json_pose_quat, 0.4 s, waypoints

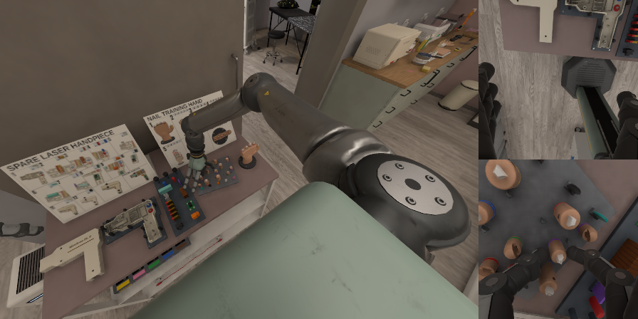R 570 -120 42, -10 15 -98, -54 82 18, 17, tips 0 -18 145, 23 100 131, 0 17 146, -23 100 131. L 427 340 390, 0 0 -100, 0 -100 0, 126, tips 0 76 145, 23 -74 147, 0 -74 147, -23 -74 147. Base. Head -35 53. Camera 116 -41 743, 49 -34 -80, -57 -82 0
{"right": {"position": [0.570, -0.120, 0.042], "rotation": [0.027, 0.283, -0.955, -0.087], "gripper": 0.017, "thumb": [0.000, -0.018, 0.145], "index": [0.023, 0.100, 0.131], "middle": [0.000, 0.017, 0.146], "ring": [-0.023, 0.100, 0.131]}, "left": {"position": [0.427, 0.340, 0.390], "rotation": [0.001, 1.000, 0.000, -0.001], "gripper": 0.126, "thumb": [0.000, 0.076, 0.145], "index": [0.023, -0.074, 0.147], "middle": [0.000, -0.074, 0.147], "ring": [-0.023, -0.074, 0.147]}, "base": [0.000, 0.000, 0.000], "head": [-0.609, 0.926]}

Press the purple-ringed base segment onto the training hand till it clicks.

{"right": {"position": [0.570, -0.120, 0.043], "gripper": 0.000, "thumb": [0.000, -0.013, 0.143], "index": [0.023, 0.101, 0.130], "middle": [0.000, 0.010, 0.144], "ring": [-0.023, 0.101, 0.130]}, "left": {"position": [0.427, 0.339, 0.390], "rotation": [0.000, 1.000, 0.000, 0.000]}}
